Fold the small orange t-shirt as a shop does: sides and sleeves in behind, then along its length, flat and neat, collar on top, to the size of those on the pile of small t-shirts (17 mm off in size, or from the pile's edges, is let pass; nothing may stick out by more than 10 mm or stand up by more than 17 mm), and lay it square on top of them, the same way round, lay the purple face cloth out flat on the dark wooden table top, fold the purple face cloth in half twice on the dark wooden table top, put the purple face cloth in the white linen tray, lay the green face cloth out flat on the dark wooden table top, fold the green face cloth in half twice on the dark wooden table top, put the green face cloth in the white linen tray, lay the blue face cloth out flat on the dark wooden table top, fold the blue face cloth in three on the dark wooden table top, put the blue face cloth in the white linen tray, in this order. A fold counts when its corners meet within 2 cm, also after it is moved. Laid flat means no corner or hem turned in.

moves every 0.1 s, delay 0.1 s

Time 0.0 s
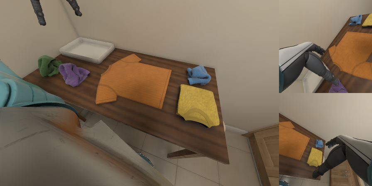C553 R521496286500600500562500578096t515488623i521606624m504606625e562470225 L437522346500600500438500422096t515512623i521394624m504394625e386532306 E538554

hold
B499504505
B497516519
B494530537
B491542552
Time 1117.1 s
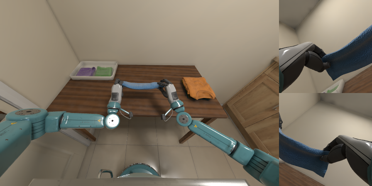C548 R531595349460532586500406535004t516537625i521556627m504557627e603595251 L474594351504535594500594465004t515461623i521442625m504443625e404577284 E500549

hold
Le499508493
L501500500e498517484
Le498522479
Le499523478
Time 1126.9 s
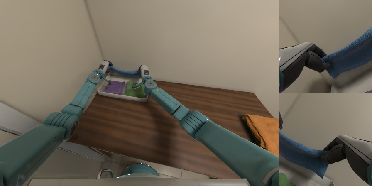C548 R502604396472562574512426566004t515537626i521555627m504556626e554586286 L446604408517568572488574434004t515462623i521443625m504444625e427585287 E500549

R501513504495500501500e497493505 L500513505496500501500
R500514504497500501500e498492507 L501514504497500501500
R501516503497500500500e498492506 L500515503497499501500
R501516503497500500500e496492506 L500516503497499501500
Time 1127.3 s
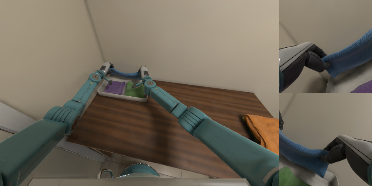C548 R502610398472565570513430570004t515536626i521555627m505556626e552583288 L447610409516572568487570429004t515462623i521443625m504444624e428581290 E500549

R500515501497500501500e495493504 L499515502497500501500
R500514499497500501500e495496502 L499515500497500500500
R499513496e499499501 L500513496498500500500
R499512493498500500500e503501500 L500513493498500501500
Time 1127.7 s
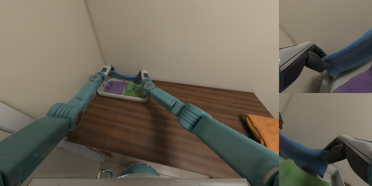C548 R502616398471568567514433573004t515536626i521555627m505555626e551581289 L446616410516574565487567427004t515462623i521443625m504444624e432579292 E500549

R499512492e505503499 L498513491e490510492
R498511491498500500500e505504498 L498510491499500500500
R498510492 L498510491498500500500
R499506493499500500500 L499505494
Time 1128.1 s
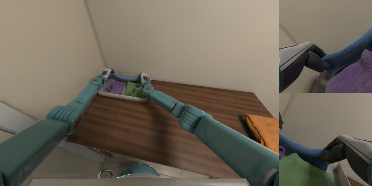C548 R501621394471569566514435575004t515536626i521554627m505555626e553583288 L446621406515576563486565425004t515462623i521443625m504444624e428583289 E500549

R500503496 L500503496
hold
hold
hold
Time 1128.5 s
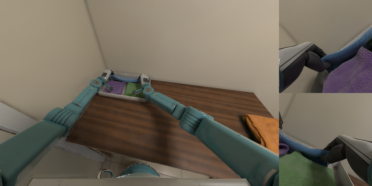C548 R501622393471570565514435575004t515536626i521554627m505555626e553584288 L446622405515576563486564425004t515462623i521443625m504444624e426583288 E500549

hold
R499501499 L500501499
R499502498 L499501498501500500500
R499503497501499500500 L499503497
R499503496 L499503496501500500500
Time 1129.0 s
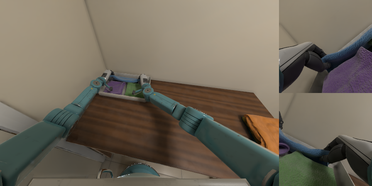C548 R501623392471570566514435575004t515536626i521554627m505555626e553584287 L445623404515576563486565425004t515462623i521443625m504444624e426584287 E500549

R499504496501500499500 L500504496501500500500
R499504496501500499500 L499504496502500500500
R499503496501500500500 L499503497
R500502497501500500500 L499503497
